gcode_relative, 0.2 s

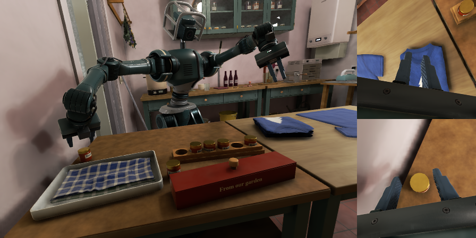R 217 -700 902, -67 -2 -74, -4 100 0, 57. L 631 -48 1066, 43 -19 -88, -88 -30 -36, 18. Base. Camera 888 -768 1105, -76 60 -26, 64 77 -8

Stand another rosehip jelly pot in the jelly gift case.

T1 G91 G1 X-0.3 Y-0.2 Z-4.1
